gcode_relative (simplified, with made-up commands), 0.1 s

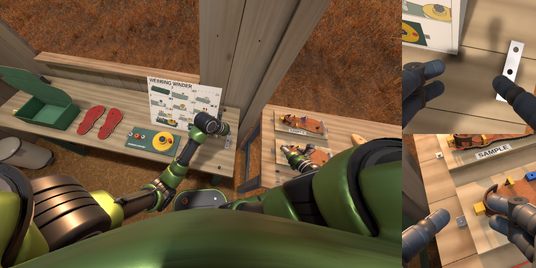R 321 -478 941, 65 -41 -64, -53 -85 0, 37, tips 0 -28 146, 12 26 147, -12 27 146. L 456 -124 908, 34 -5 -94, -18 -98 -1, 47, tips 0 32 145, 12 -32 147, -12 -32 146. Base. Head -4 62. Camera 96 -5 1584, 47 -3 -88, -7 -100 0

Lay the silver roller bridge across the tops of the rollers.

T1 G91 G1 X0.0 Y0.0 Z0.0 A0.0 B0.0 C0.0 S37.6
T2 G91 G1 X-1.2 Y-15.1 Z-6.0 A0.5 B2.1 C-2.5 S47.3
